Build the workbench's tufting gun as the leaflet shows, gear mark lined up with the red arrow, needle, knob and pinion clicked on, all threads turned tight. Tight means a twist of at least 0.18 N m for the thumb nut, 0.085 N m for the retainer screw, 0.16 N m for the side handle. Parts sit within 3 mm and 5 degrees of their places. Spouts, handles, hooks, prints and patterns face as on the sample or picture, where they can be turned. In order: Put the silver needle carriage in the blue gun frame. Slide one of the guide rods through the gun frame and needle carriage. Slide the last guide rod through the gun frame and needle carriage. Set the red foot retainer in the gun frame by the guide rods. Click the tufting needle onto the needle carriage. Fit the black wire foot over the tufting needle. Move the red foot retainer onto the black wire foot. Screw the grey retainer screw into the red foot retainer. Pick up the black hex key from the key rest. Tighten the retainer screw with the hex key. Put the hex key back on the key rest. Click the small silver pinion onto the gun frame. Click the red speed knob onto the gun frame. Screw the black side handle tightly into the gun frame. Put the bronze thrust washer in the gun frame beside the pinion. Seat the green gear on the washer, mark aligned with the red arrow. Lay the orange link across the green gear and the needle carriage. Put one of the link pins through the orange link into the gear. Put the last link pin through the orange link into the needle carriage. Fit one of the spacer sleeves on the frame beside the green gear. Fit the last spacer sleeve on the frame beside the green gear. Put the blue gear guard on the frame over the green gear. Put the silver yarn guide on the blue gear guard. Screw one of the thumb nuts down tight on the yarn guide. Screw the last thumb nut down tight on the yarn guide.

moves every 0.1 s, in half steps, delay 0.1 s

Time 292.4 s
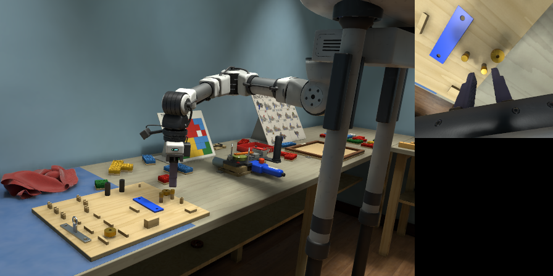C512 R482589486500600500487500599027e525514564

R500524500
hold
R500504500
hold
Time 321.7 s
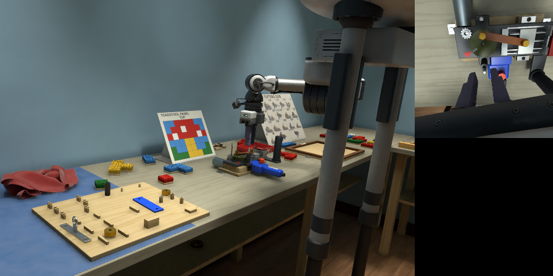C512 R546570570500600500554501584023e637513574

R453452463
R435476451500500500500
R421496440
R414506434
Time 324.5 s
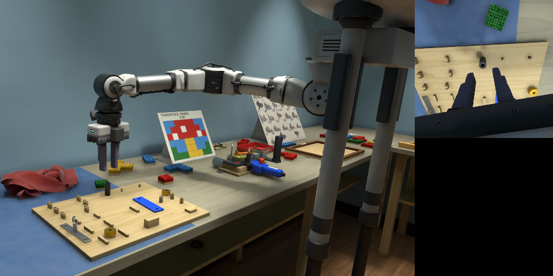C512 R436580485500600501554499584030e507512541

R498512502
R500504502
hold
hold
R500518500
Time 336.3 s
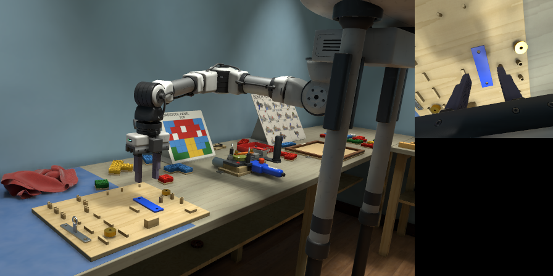C512 R465583475500600500571500570045e513513551

R500514500500500500500
hold
hold
hold
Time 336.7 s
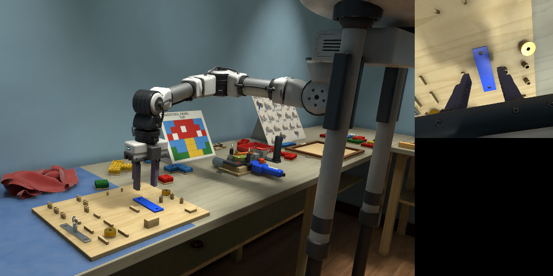C512 R464587474500600500571500570045e513515550

R500518500
R498536500
R498548500
R500546500
R502536500
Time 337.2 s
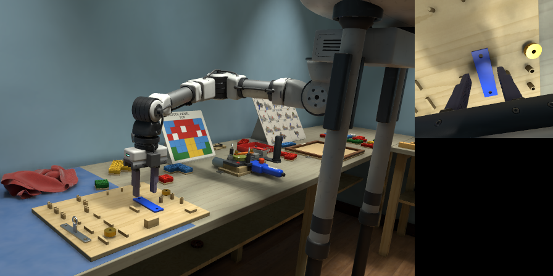C512 R464593474500600500571500570045e512518550

R500524500
hold
hold
R500500500
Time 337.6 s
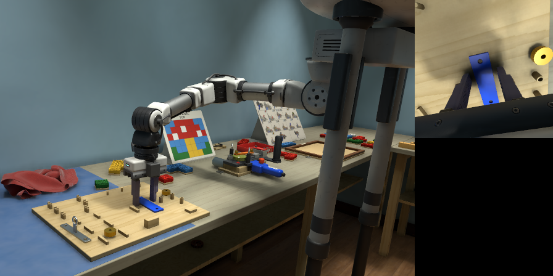C512 R464598474500600500571500570045e512520549

R500500500500500500460
R500500500500500500460
R500500500500500500460
hold
R500500500500500500460
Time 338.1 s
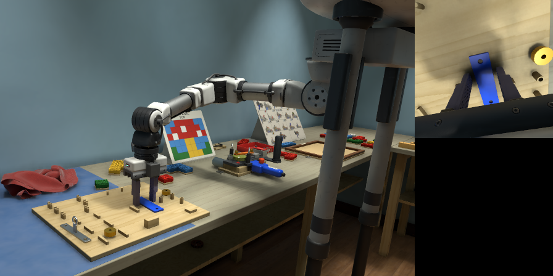C512 R464598474500600500571500570036e512520549

R500500500500500500470
hold
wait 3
R500478500
R503456503
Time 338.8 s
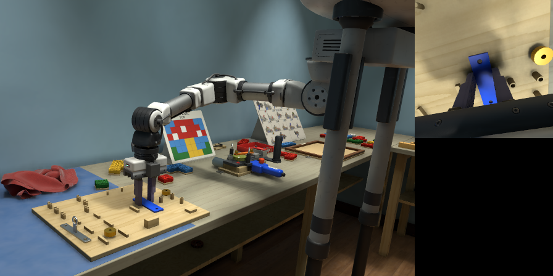C512 R464598474500600500571500570029e512520549

R509432514
R518426529
R532432550
R548450570500498500500
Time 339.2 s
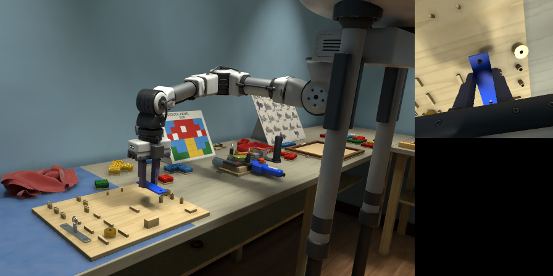C512 R467585478499600500571500570029e515514553

R557468586e575484580
R562476593
R564482594
R564480594500498498500
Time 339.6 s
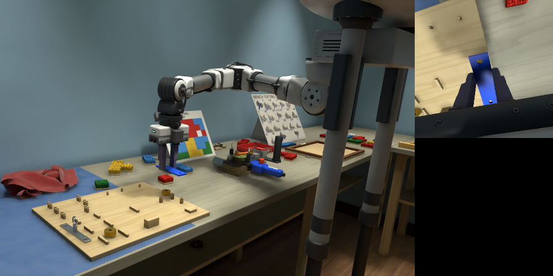C512 R478578496499600500571501571029e529509568

R563480596
R563480596
R564482594
R562482593500498498500
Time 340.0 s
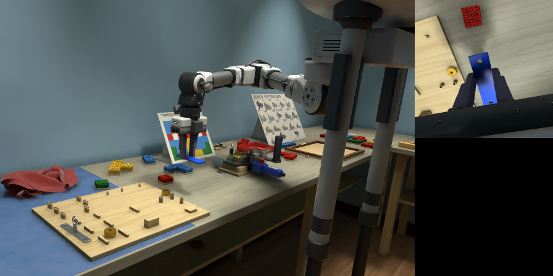C512 R491574515499600500570501571029e550506580

R561480595
R563480596e620498524
R564480594
R564480594500498500500
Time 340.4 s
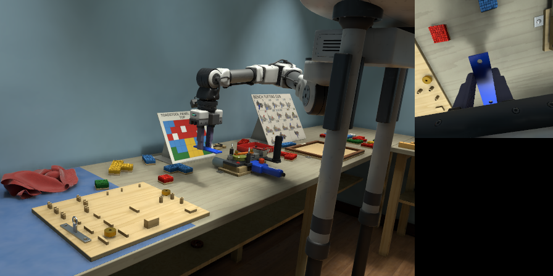C512 R505570534500600500569500572029e575504587

R564480594
R563480596
R561480595
R562480593
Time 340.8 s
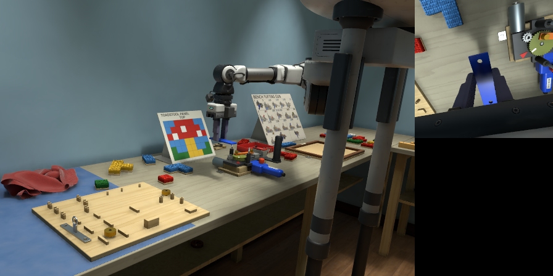C512 R518566554500600500569501573029e600504587

R562480593
R560484591500498500500
R550498578
R540514562
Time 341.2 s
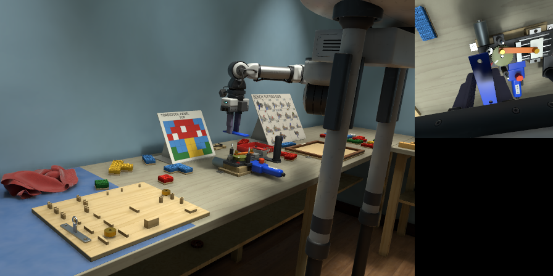C512 R530562572499600499568501573029e619503582

R528536543e526528491
R517548526
R506544510
R502530502
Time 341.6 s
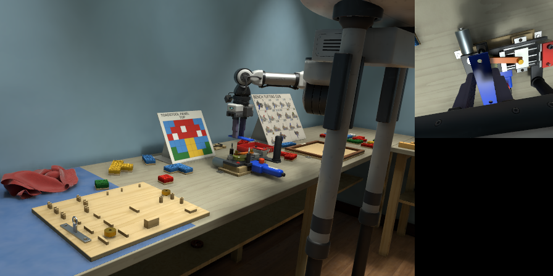C512 R536569580500600499568501573029e626508580

R500514500
R500506500
hold
hold
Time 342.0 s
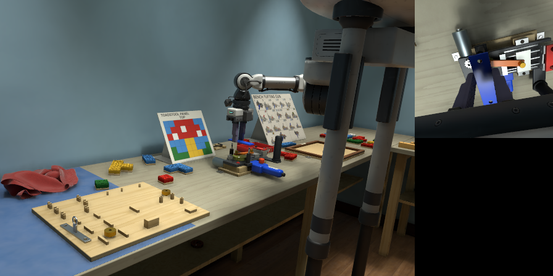C512 R536572580500600500568500573029e626510580

R500508498
R500518498
R500520500
R500516500
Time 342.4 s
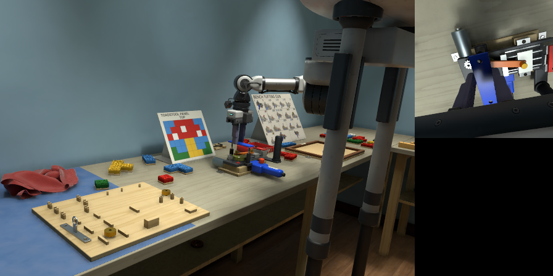C512 R536575580500600500568500573029e626511580

R500510500
hold
hold
hold
R500510500
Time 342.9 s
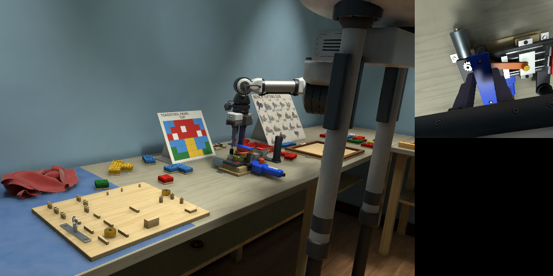C512 R536576580500600500568500573029e626512580

R500520500
R500522500
R500516500
R500508500
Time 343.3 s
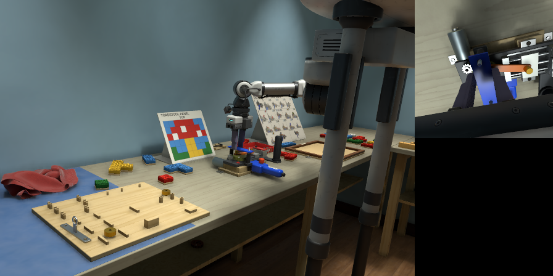C512 R536580580500600500568500573029e626514580

hold
hold
R500500500500500500510
R500500500500500500509
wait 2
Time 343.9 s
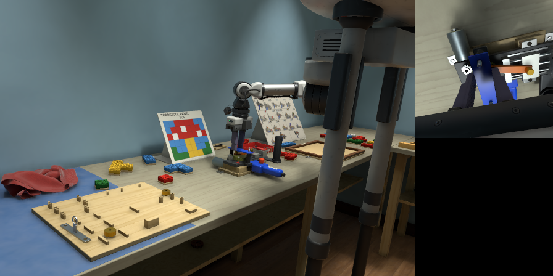C512 R536581580500600500568500573034e626514580

hold
hold
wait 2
R500480500
R498458498
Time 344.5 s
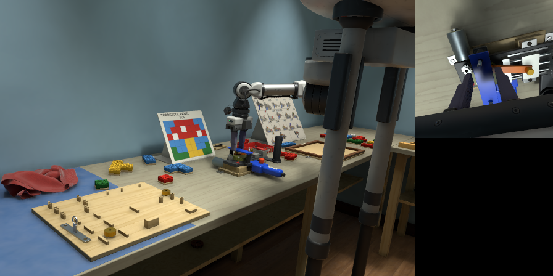C512 R536580580500600500568500573038e626514580

R494436490
R487430477500500498481
R472444457
R460464438500498500500
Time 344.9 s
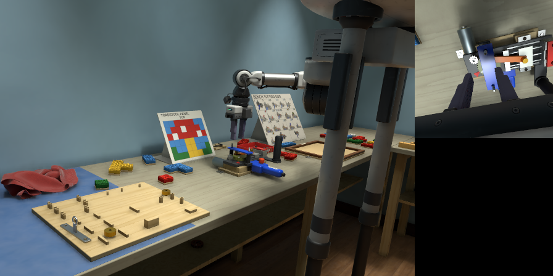C512 R534568577500600500568500573038e625508580

R448486421e436492523
R442498410e419496525
R439506405e405498524
R439506405500498500500
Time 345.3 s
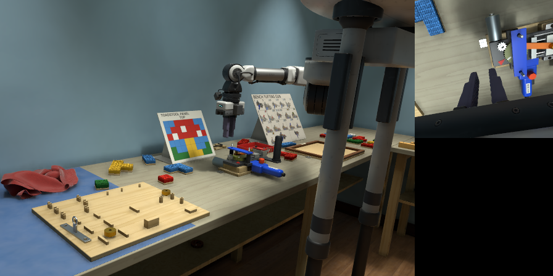C512 R523565560500600500567500574019e613505584

R439506405
R439504405
R439504405
R437506404
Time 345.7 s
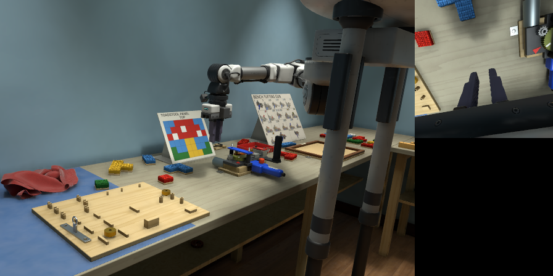C512 R510566541500600501567500574019e590503588

R437506404e378504486
R439504405500498500500
R439504405
R438504407
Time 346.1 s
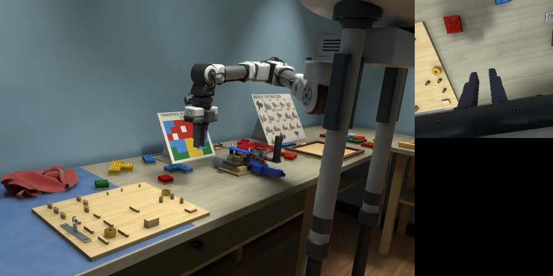C512 R497567521500600501566499575019e565502585

R438506407
R439506405500498502500
R437504404
R437504404
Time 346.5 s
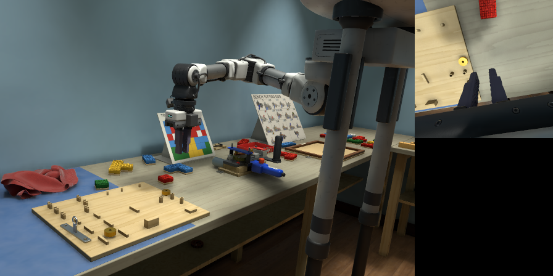C512 R484568502500600501566499576019e542502575

R437504404e409512427
R439504405
R439504405
R439504405500498502500
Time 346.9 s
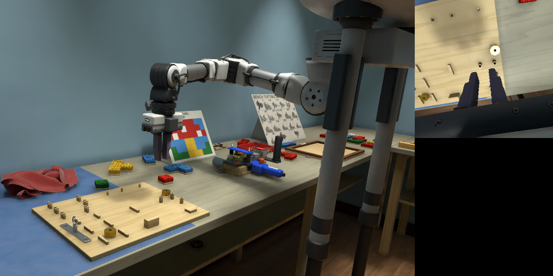C512 R471569483500600501565499576019e522503560

R439504405
R439504405
R437504404
R437506404500498500500
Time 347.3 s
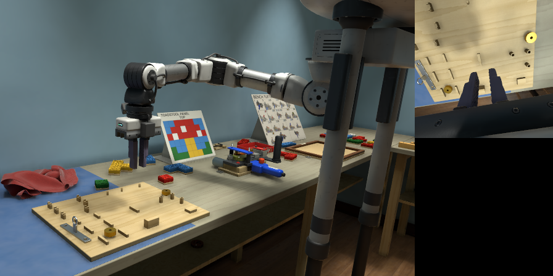C512 R459570463500600501565499576019e509505542

R438506407
R438504407
R437504404498498502500
R438506407
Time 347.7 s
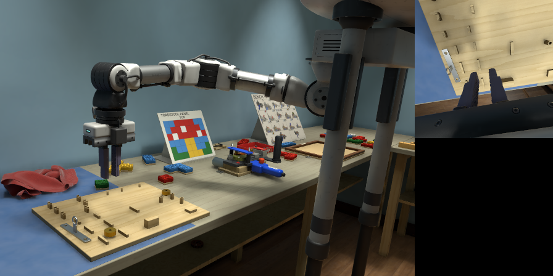C512 R446571444501600501564499577019e500507520

R446518419
R457530435
R470546459
R480554477
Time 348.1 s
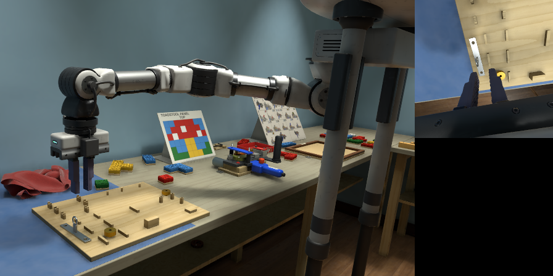C512 R436576428500600501563499577019e497511497

R490546492
R497530497
R500514500
hold
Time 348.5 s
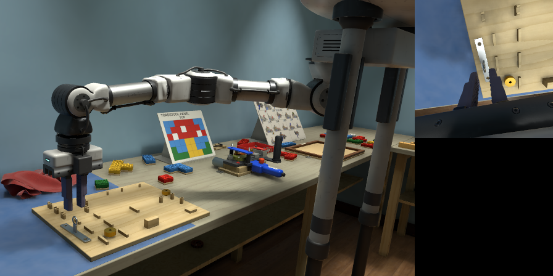C512 R434584426500600501563500577019e497516491

hold
hold
R500520502
R500540502
R500552502
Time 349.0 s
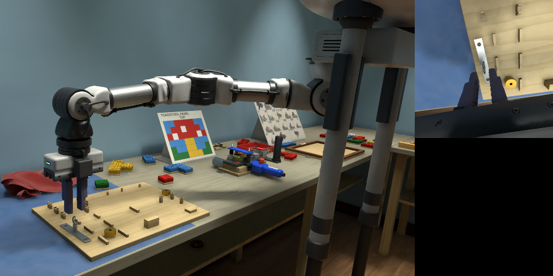C512 R434587426500600501563500577019e497517491

R498546500
R500536500
R500524500
R500514500
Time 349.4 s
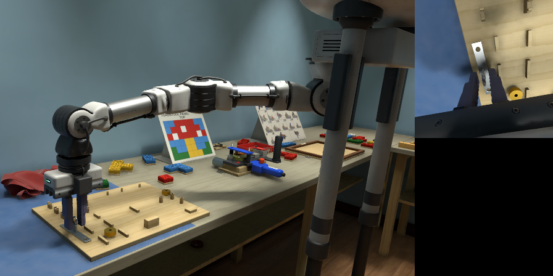C512 R434595426500600501563500577019e497522490

hold
hold
R500498500500500500481
hold
hold
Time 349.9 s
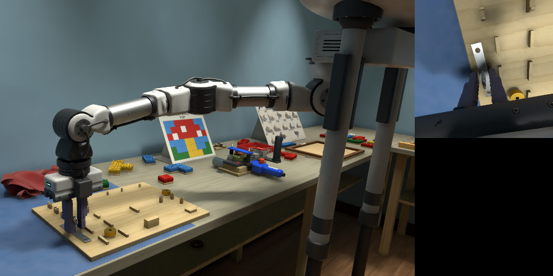C512 R434596426500600501563500577019e497523490

hold
hold
hold
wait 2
R500480500
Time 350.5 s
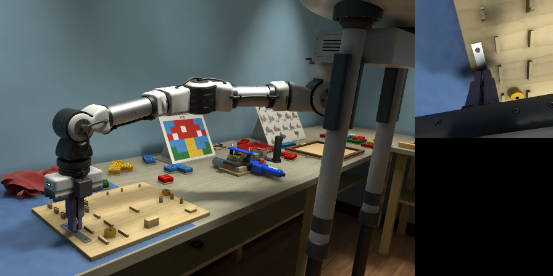C512 R434596426500600501563500577003e497523490

R502458502
R508434512
R517426524
R531432548
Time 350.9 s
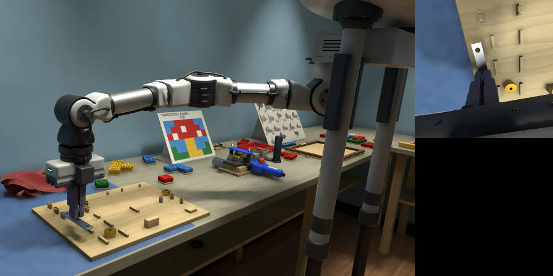C512 R435587428499600501563500577003e497519493

R545452567
R556472584
R562482591500502498500e519484619
R565486596e526488616
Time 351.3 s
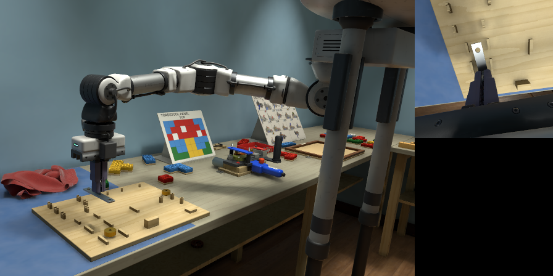C512 R445578442499600500564500577003e498511512

R565486596
R563488596
R564488594
R565488596500502498500
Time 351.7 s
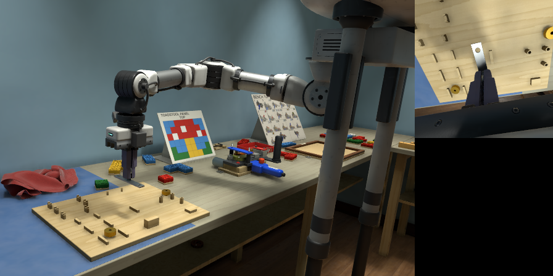C512 R458575461499600500564500577003e505508535

R565486596
R563486596
R564486594
R564488594
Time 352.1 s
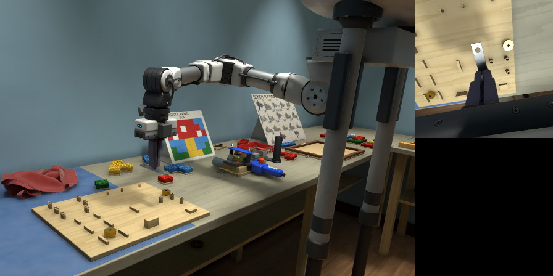C512 R471572480500600500565500576003e517504555

R564488594500502500500
R564486594e591496573
R564486594
R564486594
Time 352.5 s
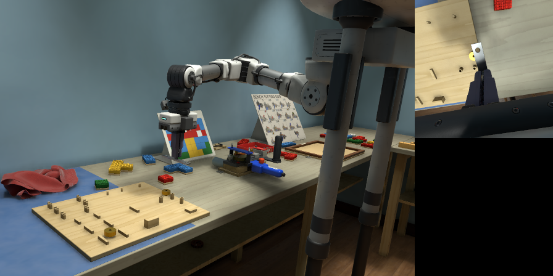C512 R484569499499600500565501576003e535502571

R563488596
R564486594500502498500
R564486594
R564486594
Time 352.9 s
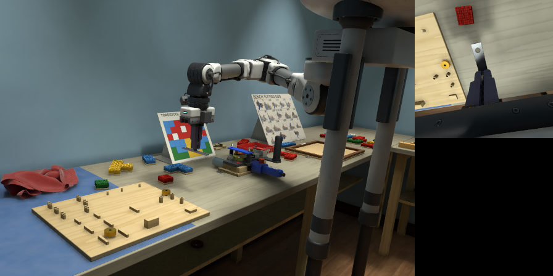C512 R497566518500600500566501575003e557501583

R564486594
R564486592e622506514
R562486591e621512508
R562488593500502500500e619508497
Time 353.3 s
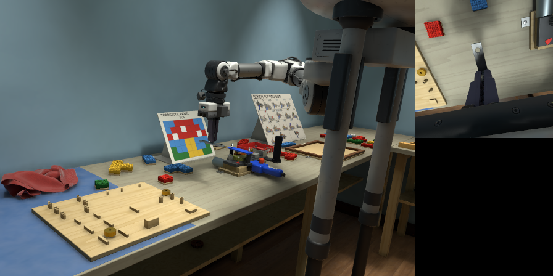C512 R511563537500600500566500575003e583501587

R564486594e617506489
R564486594
R562486593
R562486591500502498500
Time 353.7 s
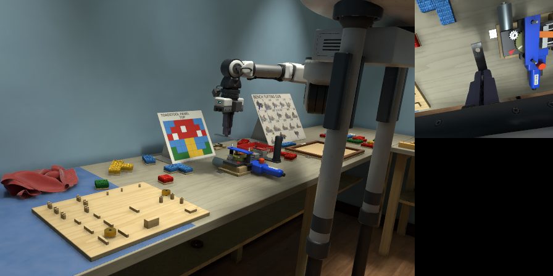C512 R524561556499600499567501574003e608503586

R561490589
R551502577
R542520562
R528538541
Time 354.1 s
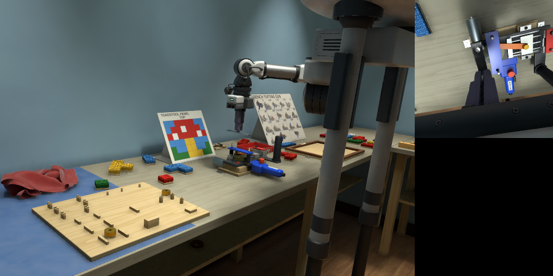C512 R535560573500600499567500574003e625504580

R515550524
R506544510
R502530502
R500512500
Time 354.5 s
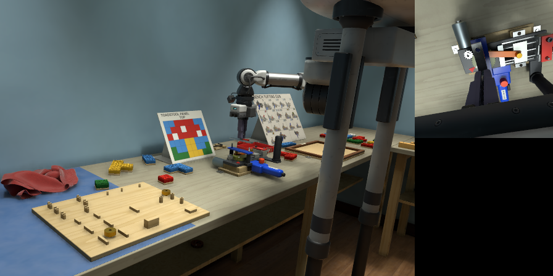C512 R538569578500600500567500574003e629509578

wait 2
R500500500
R500502500
R500510500
R500518500
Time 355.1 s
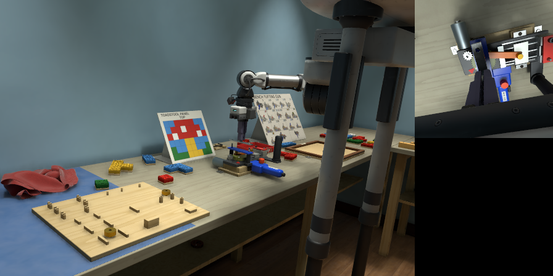C512 R538570578500600500567500574003e629510578

R500520500
R500516500
R500510500
hold
